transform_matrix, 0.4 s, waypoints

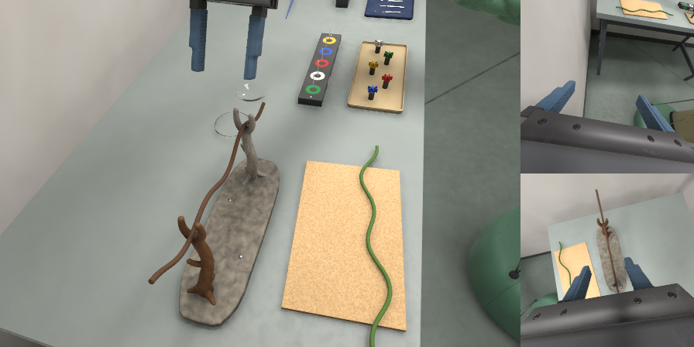R 539 -903 324, 50 1 -87, 9 -100 4, 61. L 741 7 174, -4 -75 -67, -100 7 -2, 110. Camera 890 -689 582, -58 -29 -76, -38 92 -7
right matrix: 0.864 0.088 0.496 0.539 0.094 -0.995 0.012 -0.903 0.495 0.036 -0.868 0.324; gripper: 0.061
left matrix: -0.058 -0.998 -0.040 0.741 -0.663 0.068 -0.745 0.007 0.746 -0.017 -0.665 0.174; gripper: 0.110

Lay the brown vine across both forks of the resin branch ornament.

done
